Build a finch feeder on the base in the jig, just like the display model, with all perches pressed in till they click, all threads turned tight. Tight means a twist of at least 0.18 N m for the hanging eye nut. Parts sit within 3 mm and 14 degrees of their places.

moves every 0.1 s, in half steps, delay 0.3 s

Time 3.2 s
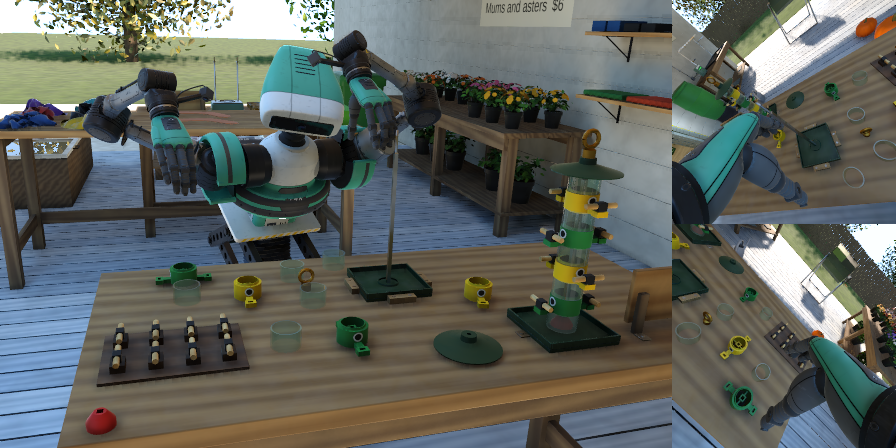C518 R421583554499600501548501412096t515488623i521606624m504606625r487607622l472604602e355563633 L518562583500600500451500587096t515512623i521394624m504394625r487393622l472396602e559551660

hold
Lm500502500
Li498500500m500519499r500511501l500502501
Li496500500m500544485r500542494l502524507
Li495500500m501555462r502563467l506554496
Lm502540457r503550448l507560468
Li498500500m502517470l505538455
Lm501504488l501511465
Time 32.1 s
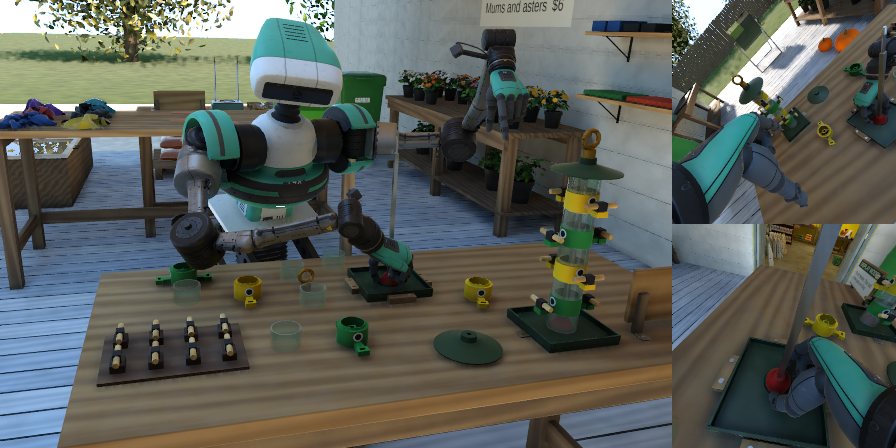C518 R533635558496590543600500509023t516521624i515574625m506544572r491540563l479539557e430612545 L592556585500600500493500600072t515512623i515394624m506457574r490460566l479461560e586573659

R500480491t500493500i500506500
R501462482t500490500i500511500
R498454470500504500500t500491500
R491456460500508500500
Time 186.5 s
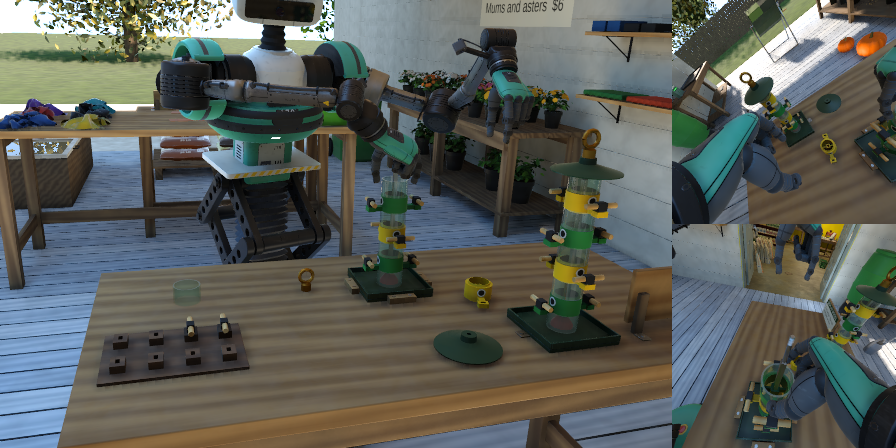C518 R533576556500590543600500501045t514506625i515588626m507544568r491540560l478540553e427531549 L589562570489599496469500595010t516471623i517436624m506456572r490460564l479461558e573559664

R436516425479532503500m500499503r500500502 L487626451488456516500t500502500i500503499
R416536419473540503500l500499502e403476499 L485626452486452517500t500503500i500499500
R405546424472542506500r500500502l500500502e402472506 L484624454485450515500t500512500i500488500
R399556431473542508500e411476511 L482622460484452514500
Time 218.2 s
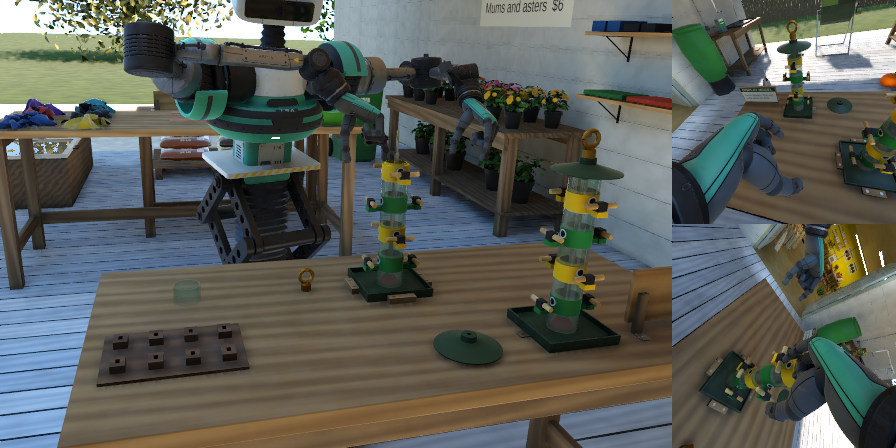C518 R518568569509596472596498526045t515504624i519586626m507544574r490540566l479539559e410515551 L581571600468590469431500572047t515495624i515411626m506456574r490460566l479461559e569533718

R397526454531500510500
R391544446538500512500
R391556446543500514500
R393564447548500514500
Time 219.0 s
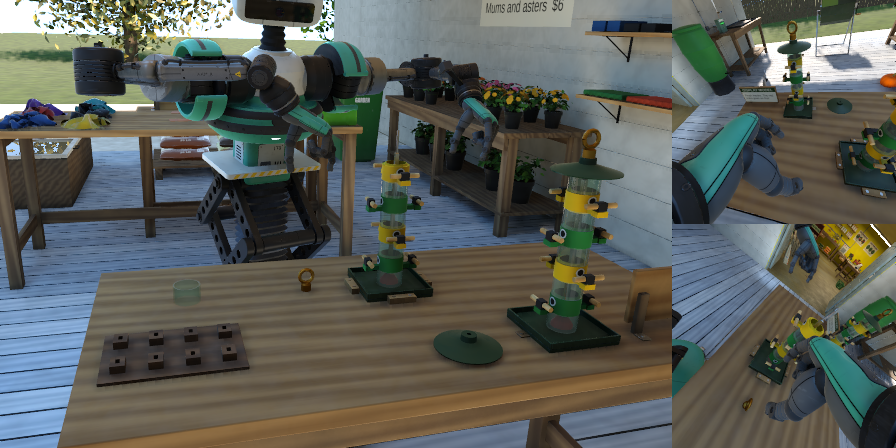C518 R483577556496599515596500526047t515504624i516589625m507544574r490540566l479539559e379531556 L581571601468590469431500572047t515495624i515411626m506456574r490460566l479461559e569534718

R440540474518500507500
R465526485511500504500
hold
R497502499
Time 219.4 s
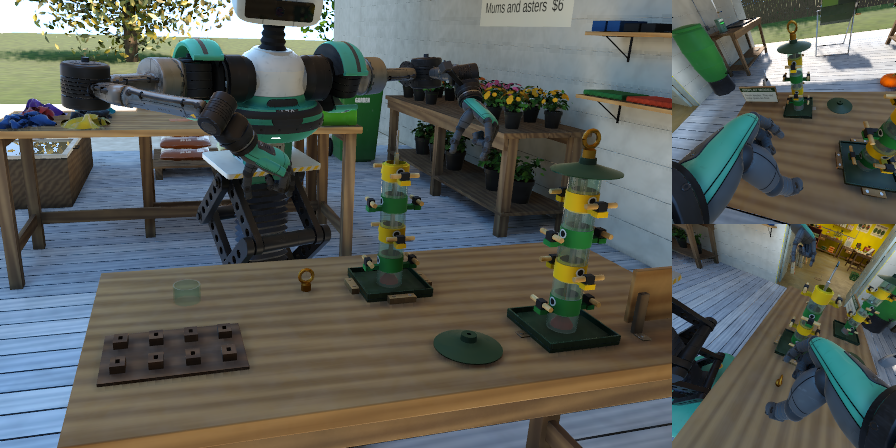C518 R464588548490592539597499526047t515504624i516589625m507544574r490540566l479539559e373536560 L581571601468590469431500572047t515495624i515411626m506456574r490460566l479461559e569534718

hold
hold
B501503496
B506514484
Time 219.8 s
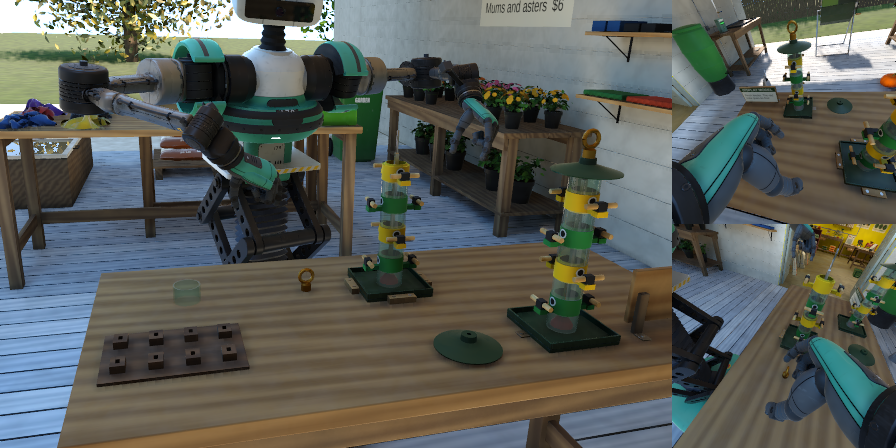C518 R461591547489590542597499526047t515504624i516589625m507544574r490540566l479539559e373537560 L581571601468590469431500572047t515495624i515411626m506456574r490460566l479461559e569534718

B512528467
B518541452
B523550442
B525554437
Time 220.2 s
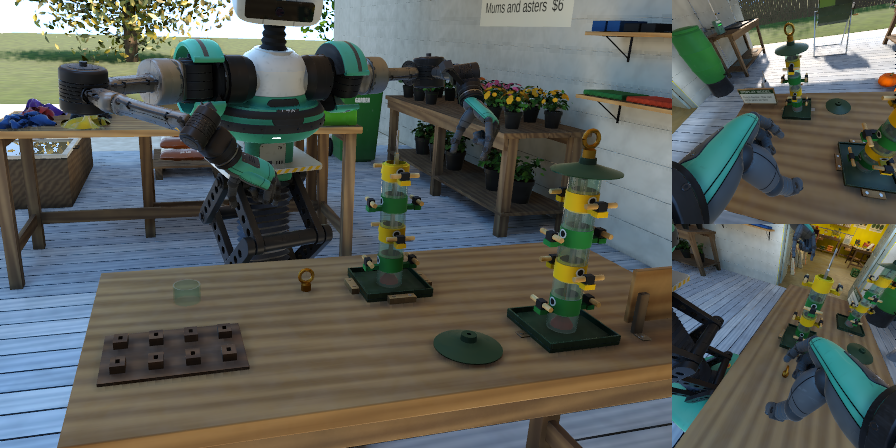C518 R460591548492590542598499522047t515504624i516589625m507544574r490540566l479539559e374536564 L582570596468590471434501575047t515495624i515411626m506456574r490460566l479461559e577533714

B525552437
B521546444
B517536456
B510523472
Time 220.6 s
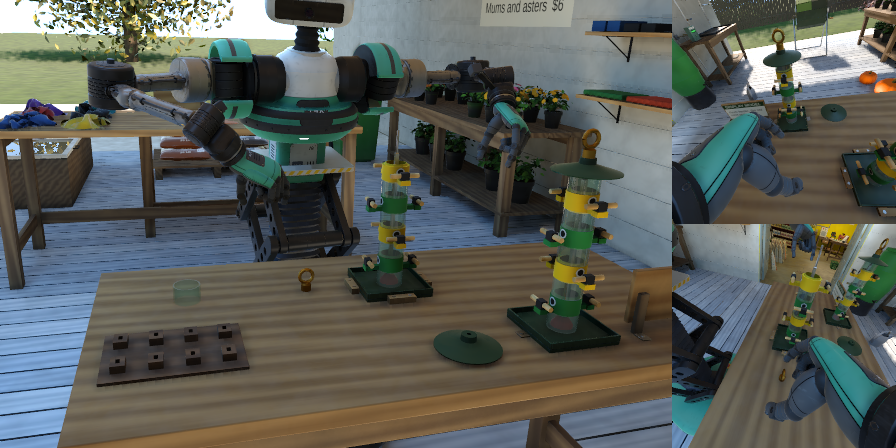C518 R466590551498590543600500504047t515504624i516589625m507544574r490540566l479539559e382537582 L595571577462590477448500585047t515495624i515411626m506456574r490460566l479461559e608534694

hold
R492500501500500500500
hold
hold
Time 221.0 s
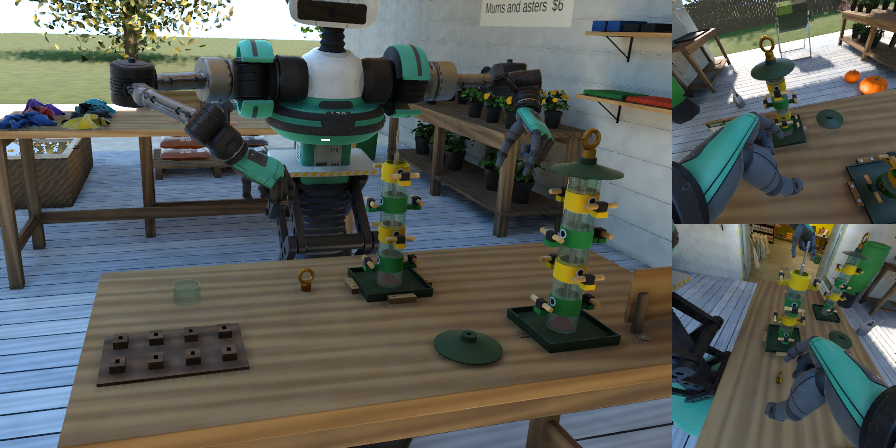C518 R467591551502590543600500495047t515504624i516589625m507544574r490540566l479539559e386536590 L599571566460590481456500590047t515495624i515411626m506456574r490460566l479461559e622534681

hold
hold
hold
hold
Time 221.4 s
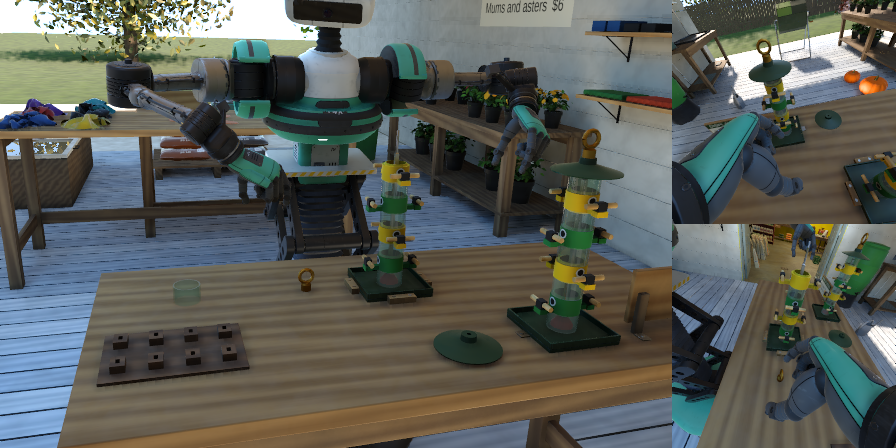C518 R466591552502590543600500496047t515504624i516589625m507544574r490540566l479539559e386536590 L597571566461590480456500590047t515495624i515411626m506456574r490460566l479461559e621534682

hold
hold
R489510494500502500500
R472522486500506500500t500499500i499502500
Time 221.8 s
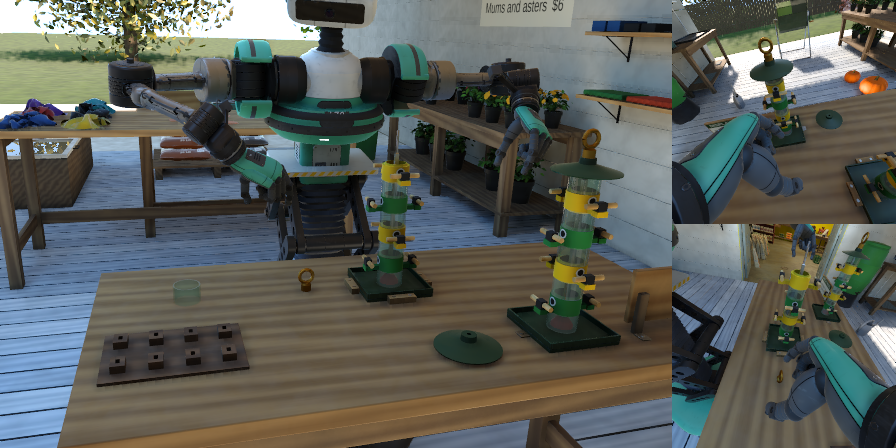C518 R466591552502590543600500496047t515504624i516589625m507544574r490540566l479539559e386536590 L597571566461590480455500590047t515495624i515411626m506456574r490460566l479461559e621534682

R448538477500510500500
R432552471500512500500i500501500
R418562464500514500500
R413566462500514500500
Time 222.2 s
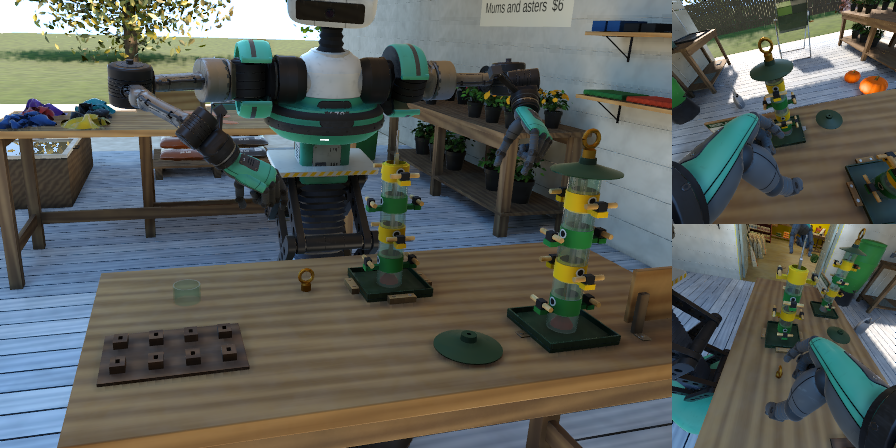C518 R461595549504590543600500492048t515504624i515590625m507544574r490540566l479539559e385538592 L597571566460590480455500590047t515495624i515411626m506456574r490460566l479461559e621534682

R408568460500514500500
R408566460500512500500
R415562461500510500500e511512486
R427554464498508501500
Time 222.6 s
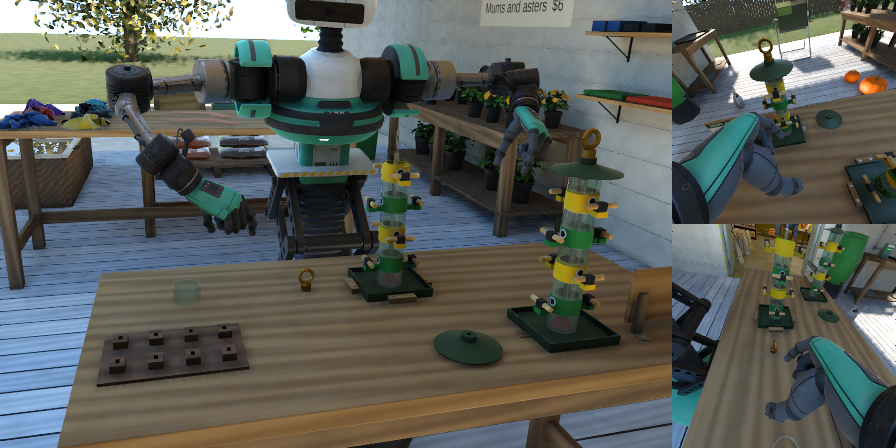C518 R443608541508590543598500482048t515504624i515590625m507544574r490540566l479539559e383541594 L597571566460590480455500590047t515495624i515411626m506456574r490460566l479461559e621534682

R447542473499506503500
R464530483
R483516490
hold
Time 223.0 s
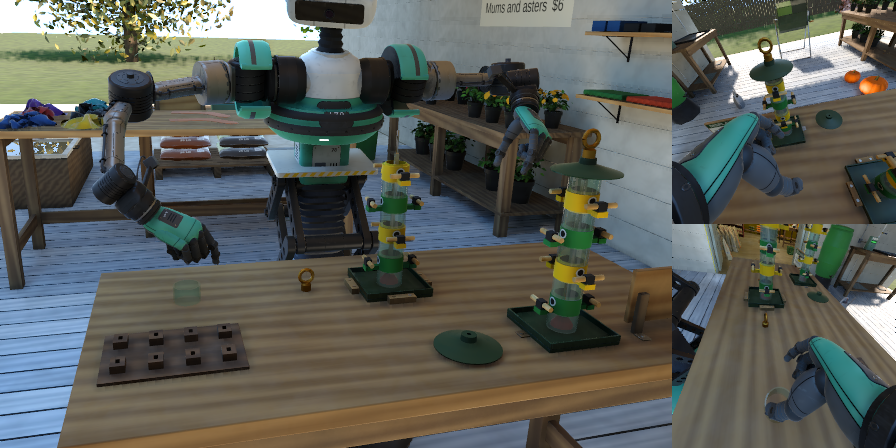C518 R428620534511590543597500476048t515504624i515590625m507544574r490540566l479539559e386544591 L597571566461590480455500590047t515495624i515411626m506456574r490460566l479461559e621534682

hold
hold
hold
hold
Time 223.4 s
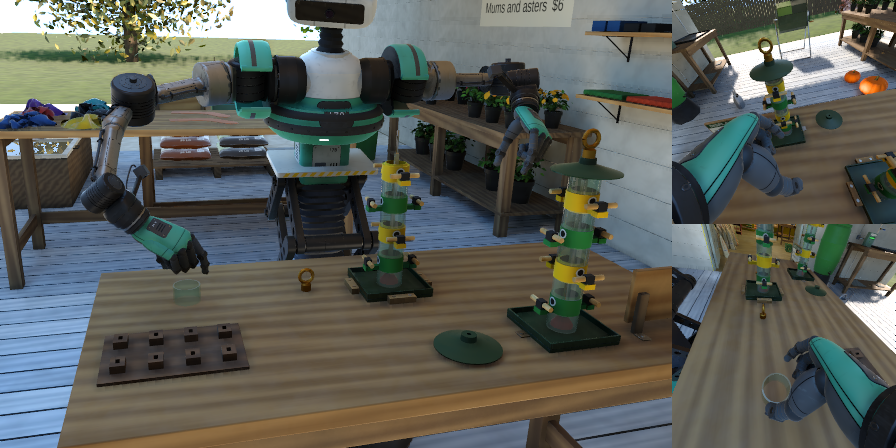C518 R426622533510590542597500475048t515504624i515590625m507544574r490540566l479539559e387545590 L597571566461590480455500590047t515495624i515411626m506456574r490460566l479461559e621534682

hold
R501516502499502498500
R501532502
R501544502
R500544500
R501536502
